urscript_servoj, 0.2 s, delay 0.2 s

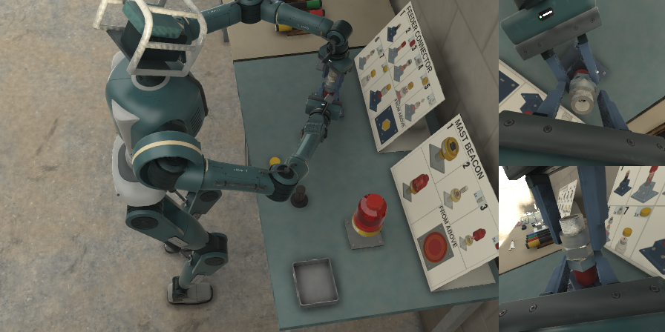R joints 69 7 -101 62 -118 -16 13, 584 173 96, 43 90 -9, 90 -43 3, 38. L joints 86 26 -83 64 -95 94 -113, 586 176 135, 0 0 -100, -49 87 0, 53. Torso joints 416. Base. Camera 156 -1032 1564, 7 54 -84, 99 -13 -1
servoj([1.2054, 0.1147, -1.7596, 1.0867, -2.0633, -0.2792, 0.2198]) # right
rq_move(168) # right
servoj([1.5096, 0.4497, -1.4441, 1.1233, -1.6665, 1.6346, -1.9664]) # left
rq_move(131) # left
set_torso([0.416])
set_base([0.000, 0.000, 0.0000])

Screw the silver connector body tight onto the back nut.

servoj([1.2058, 0.1148, -1.7609, 1.0883, -2.0647, -0.2810, 0.2199]) # right
rq_move(195) # right
servoj([1.5030, 0.4455, -1.4213, 1.1188, -1.6801, 1.6520, -1.0563]) # left
